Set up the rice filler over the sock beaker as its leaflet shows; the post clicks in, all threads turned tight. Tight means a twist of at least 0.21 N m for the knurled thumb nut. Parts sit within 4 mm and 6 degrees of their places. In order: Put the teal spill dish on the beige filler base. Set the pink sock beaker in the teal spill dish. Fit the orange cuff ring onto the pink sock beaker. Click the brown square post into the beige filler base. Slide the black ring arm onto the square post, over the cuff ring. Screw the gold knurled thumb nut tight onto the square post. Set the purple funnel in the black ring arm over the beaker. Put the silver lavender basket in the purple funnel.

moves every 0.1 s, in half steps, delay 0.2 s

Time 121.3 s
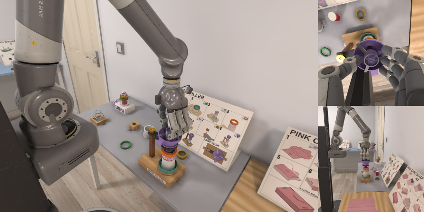C530 R513606387504600494555493417048t500464675i530534678m500535678r470534678e439471374

R500476500
R499452502502500501500
R495436511
R492432529t500495500i500505500m500504500r500505500
R484444560503500502500t500489500i500511500m500511500r500511500
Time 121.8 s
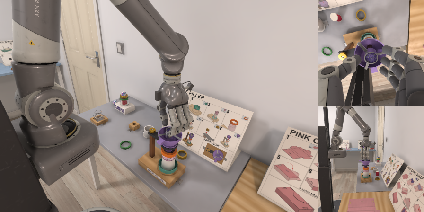C530 R513601387504600495555494417048t500463676i530534678m500535678r470535678e435470371

R474462587505500503500m500510500
R469474601504500505500
R469478598504500505500
R475486576505500503500
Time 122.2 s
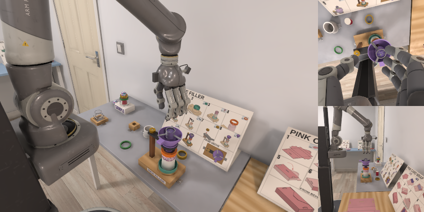C530 R509589399503600497555496416064t500456676i530543678m500543678r470543678e430469366

R484490550
R493494524
hold
R500502500
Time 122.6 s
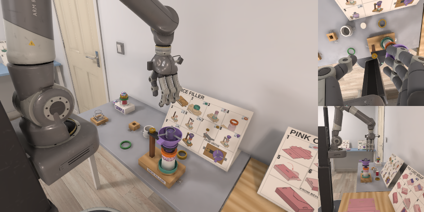C530 R503585416500600499555499416069t500453676i530545678m500545678r470545678e430469369

hold
R500500500
hold
hold
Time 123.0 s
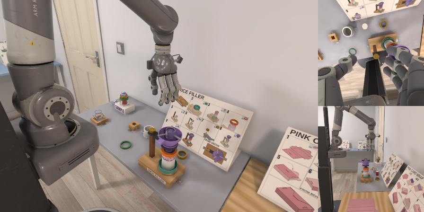C530 R503585417500600500555500416069t500453676i530545678m500545678r470545678e430469370

hold
hold
hold
hold
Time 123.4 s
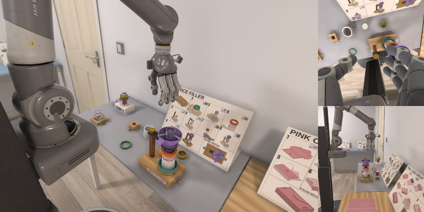C530 R503585417500600500555500416069t500453676i530545678m500545678r470545678e430469369

hold
hold
hold
hold
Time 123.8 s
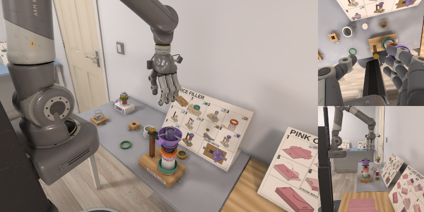C530 R503585417500600500555500416069t500453676i530545678m500545678r470545678e430469369

done
